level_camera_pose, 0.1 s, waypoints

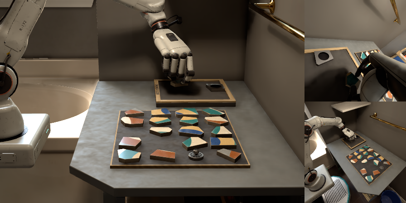R 91 477 1633, -1 100 -1, 56 0 -83, 18, tips 24 39 155, 24 92 157, 9 64 89, -14 60 80, -31 59 72. Base. Camera 535, 0 32 95, 100 0 0
R523619658499600499556500417018t500500500i500500500m500500500r500500500l500500500 B500500500

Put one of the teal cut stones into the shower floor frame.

R527622667500600500559500419002t501513495i502487495m500499500l501499502
